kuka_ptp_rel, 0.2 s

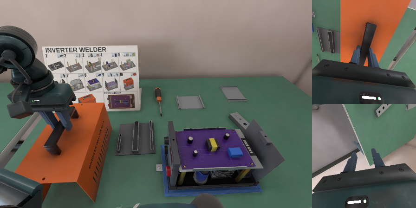R joints 112 106 -78 134 -83 97 -74, 306 -411 1070, 41 -1 -91, 89 22 40, 43. L joints 104 91 -88 136 -78 102 -114, 279 346 993, -1 0 -100, -35 94 1, 22. Torso joints 360. Base. Head 17 41. Camera 110 26 1296, 72 23 -66, 30 -95 0

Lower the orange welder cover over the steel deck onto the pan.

L: PTP_REL {A1 0.89, A2 -0.67, A3 1.40, A4 -0.58, A5 1.71, A6 1.58, A7 0.47}
L: GRIP(0.0)
